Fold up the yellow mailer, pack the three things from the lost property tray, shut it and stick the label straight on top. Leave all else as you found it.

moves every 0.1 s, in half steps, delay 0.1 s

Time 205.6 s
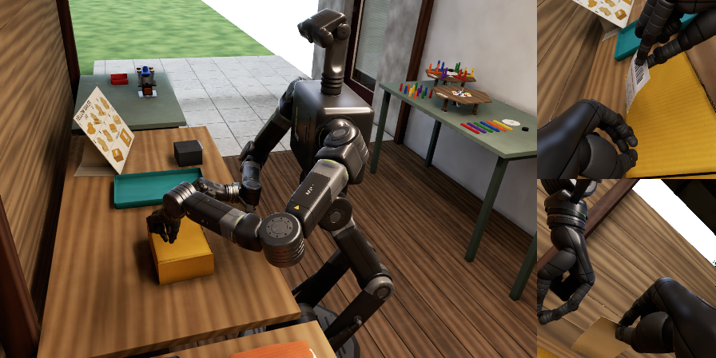C529 R442688536416547472456412485000t515542625i516553626m506544566r490542559l478541553e494690633 L437699506500600500567500425003t515462624i523443625m506443624r490460566l479461559e515648444

hold
hold
hold
R501498504
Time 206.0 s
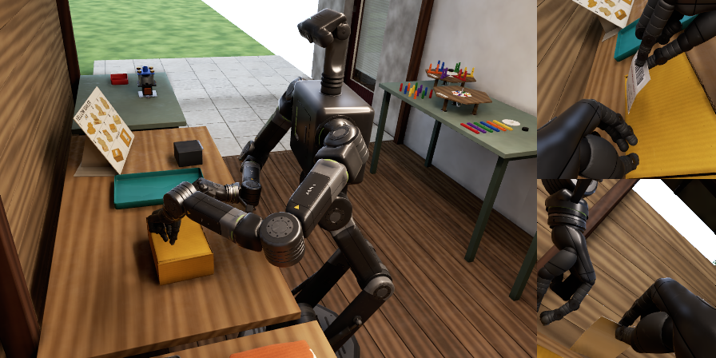C529 R442688536416547472456412485000t515542625i516553626m506544566r490542559l478541553e494690633 L437699506500600500567500425007t515465625i523442625m506442625r490460566l479461560e515648444

R502496506
R502496506
hold
hold
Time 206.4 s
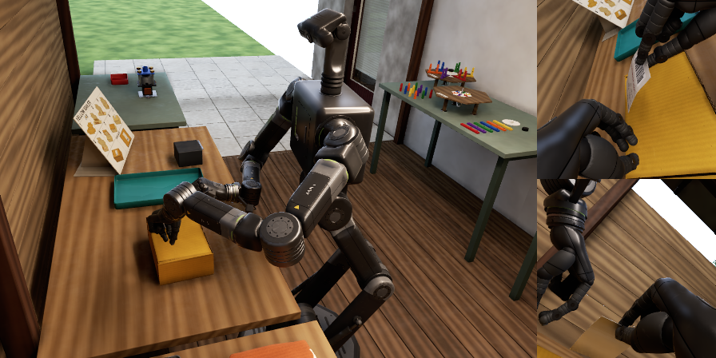C529 R442688537416547472456412485000t515542625i516553626m506544566r490542559l478541553e494690634 L437699506500600500567500425007t515465625i523442625m506442625r490460566l479461560e516648444

hold
R501504502493500498500
R501508504489498496500
R501510504486498495500
R501512504486498495500
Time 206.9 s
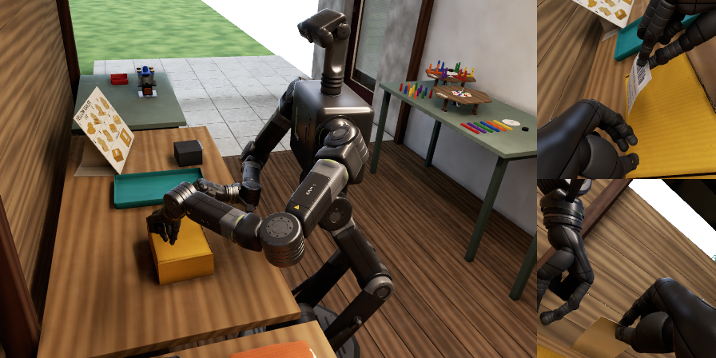C529 R442689537417547469454412488000t515542625i516553626m506544566r490542559l478541553e495690634 L437699506500600500567500425007t515465625i523442625m506442625r490460566l479461560e516648444

R501518502
R502524503
R508530504
R512532506
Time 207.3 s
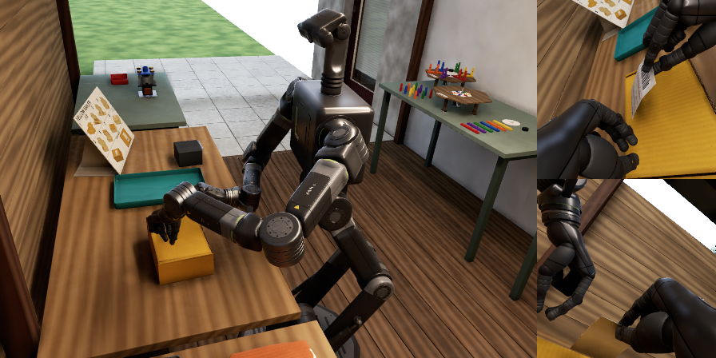C529 R442693537418547466453412493000t515542625i516553626m506544566r490542559l478541553e496691635 L437699506500600500567500425007t515465625i523442625m506442625r490460566l479461560e516648444

R516536508500500497500
R520536510501500494500e509504506
R517534510504500489500
R513526508508500484500
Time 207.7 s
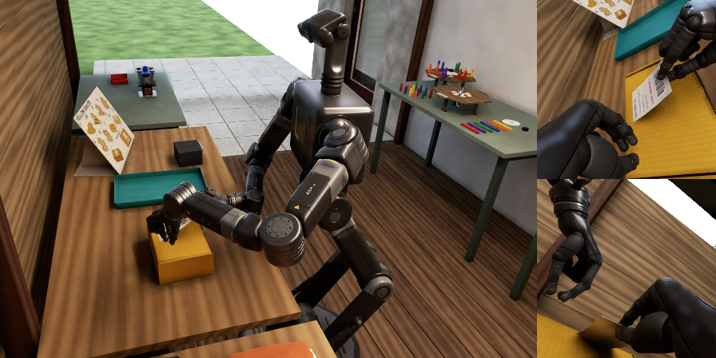C529 R446701538420549466450414492000t515542625i516553626m506544566r490542559l478541553e499692635 L437699506500600500567500425007t515465625i523442625m506442625r490460566l479461560e515648444

R509522506510500480500
R508520504507500480500
R505512504505500486500
hold
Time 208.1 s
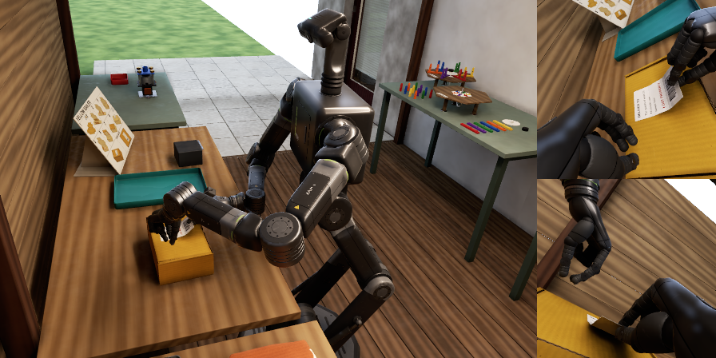C529 R448706539427561469440421488000t515542625i516553626m506544566r490542559l478541553e500693636 L437699506500600500567500425007t515465625i523442625m506442625r490460566l479461560e515648444

hold
hold
L488502524
L477504545
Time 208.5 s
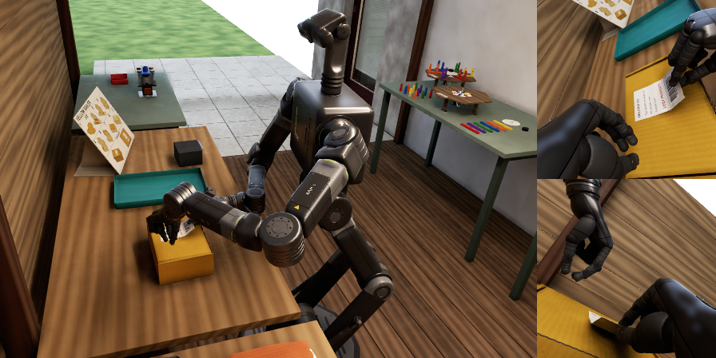C529 R448706539428562470439422487000t515542625i516553626m506544566r490542559l478541553e501693636 L437699506500600500567500425007t515465625i523442625m506442625r490460566l479461560e515648444

L469506561
L467506563
L469508561
L470508560
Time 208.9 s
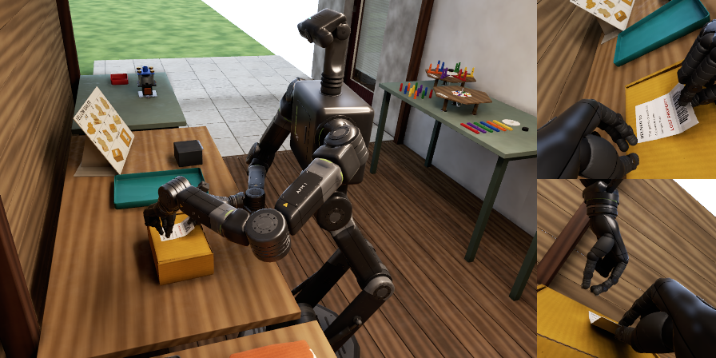C529 R448706539427562470439422487000t516542625i516553626m506544566r490542559l478541553e501693636 L431701517500600500566500425007t515465625i523442625m506442625r490460566l479461560e508651451

L471514557
L474522552
L482538536
L493548518
